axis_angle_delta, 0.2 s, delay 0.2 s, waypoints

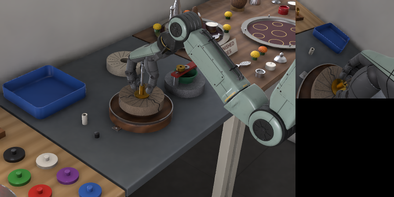R 246 -524 106, 0 0 -100, 33 -94 -1, 30, tips 20 31 149, 31 81 150, 8 81 150, -13 48 80. Base. Camera 871 519 854, -44 -71 -55, -86 50 4

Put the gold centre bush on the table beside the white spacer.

position: 0.0 0.0 0.0; rotation: -0.95 -0.23 -0.22 0.2; gripper: 3.0; thumb: 0.0 0.0 0.0; ring: 0.0 0.0 0.0
base: 0.0 0.0 0.0
